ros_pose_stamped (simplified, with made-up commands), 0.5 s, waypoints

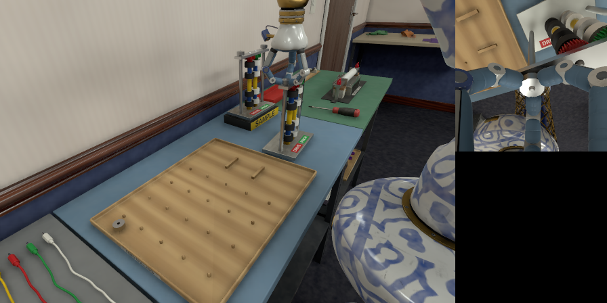R 456 -210 1005, 0 0 -100, -78 -63 0, 19, tips 0 -18 131, 17 6 132, -13 11 131. Base. Camera 184 442 1220, 50 -69 -52, -82 -57 -4
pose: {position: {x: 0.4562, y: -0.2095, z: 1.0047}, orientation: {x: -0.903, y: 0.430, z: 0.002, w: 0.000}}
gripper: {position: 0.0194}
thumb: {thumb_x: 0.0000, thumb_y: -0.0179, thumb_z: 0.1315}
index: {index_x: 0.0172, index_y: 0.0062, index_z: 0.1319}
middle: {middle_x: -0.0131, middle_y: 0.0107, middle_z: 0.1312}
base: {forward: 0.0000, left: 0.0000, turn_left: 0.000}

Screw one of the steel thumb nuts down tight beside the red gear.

pose: {position: {x: 0.4565, y: -0.2105, z: 1.0029}, orientation: {x: -0.855, y: 0.518, z: 0.005, w: -0.001}}
gripper: {position: 0.0037}
thumb: {thumb_x: 0.0000, thumb_y: -0.0069, thumb_z: 0.1245}
index: {index_x: -0.0038, index_y: 0.0023, index_z: 0.1202}
middle: {middle_x: -0.0022, middle_y: -0.0043, middle_z: 0.1198}
base: {forward: -0.0001, left: -0.0001, turn_left: 0.000}
